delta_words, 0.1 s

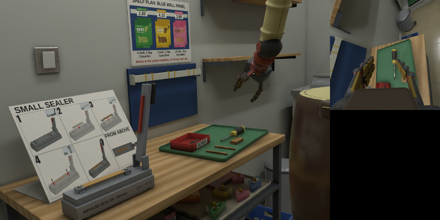R 334 164 1296, -10 65 75, 65 62 -45, 70. Camera 380, -1 17 99, 100 5 0

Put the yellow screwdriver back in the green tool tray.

R near 1
